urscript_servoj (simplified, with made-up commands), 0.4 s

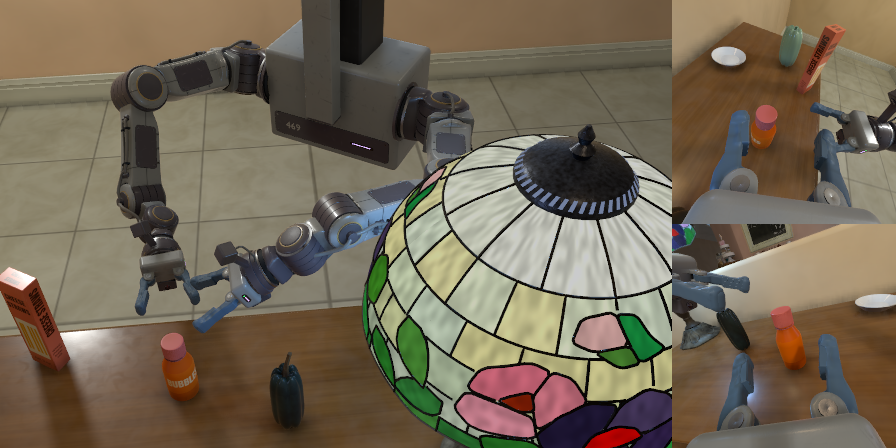R joints 108 19 30 84 -39 20 115, 579 -39 110, 74 67 -7, 67 -74 0, 72. L joints 100 29 88 68 33 -14 91, 602 56 177, 56 -69 -46, -78 -63 0, 72. Torso joints 307. Base. Camera 1141 577 983, -66 -35 -67, -46 89 -1
right: servoj([1.8925, 0.3393, 0.5247, 1.4684, -0.6863, 0.3493, 2.0075])
right: rq_move(0)
left: servoj([1.7524, 0.4994, 1.5419, 1.1865, 0.5733, -0.2496, 1.5826])
left: rq_move(0)
set_torso([0.307])
set_base([0.000, 0.000, 0.0000])

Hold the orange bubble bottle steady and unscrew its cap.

right: servoj([1.8319, 0.2995, 0.5409, 1.3812, -0.6828, 0.3394, 2.0234])
right: rq_move(14)
left: servoj([1.7362, 0.4714, 1.5315, 1.1346, 0.5555, -0.2676, 1.5658])
left: rq_move(78)
set_base([0.000, 0.000, 0.0001])
